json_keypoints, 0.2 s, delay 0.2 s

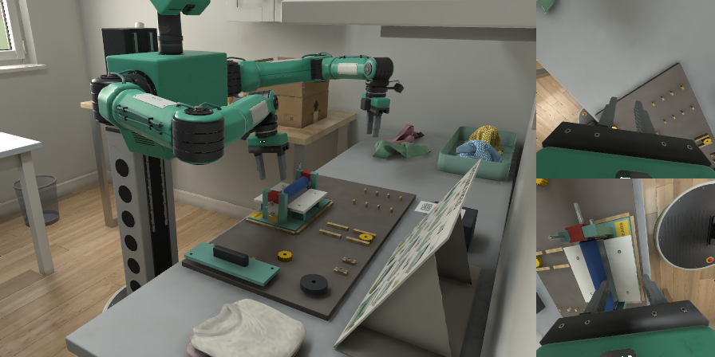R 419 -4 115, 18 0 -98, -98 1 -18, 60. L 586 376 185, -1 -1 -100, 70 -71 0, 32. Base. Camera 998 -1008 546, -48 80 -36, 86 51 1
{"right": {"points": [397.8, -3.8, 233.0, 458.6, -4.3, 122.0, 379.9, -3.8, 107.8]}, "left": {"points": [586.3, 377.0, 304.5, 604.0, 357.8, 184.5, 567.3, 394.9, 184.5]}, "base": [0.0, 0.0, 0.000]}

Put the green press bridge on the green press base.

{"right": {"points": [420.2, -82.1, 268.7, 461.6, -67.6, 153.6, 409.3, -86.1, 146.1]}, "left": {"points": [586.2, 376.8, 304.6, 604.0, 357.5, 184.7, 567.2, 394.6, 184.6]}, "base": [-0.1, 0.1, 0.000]}
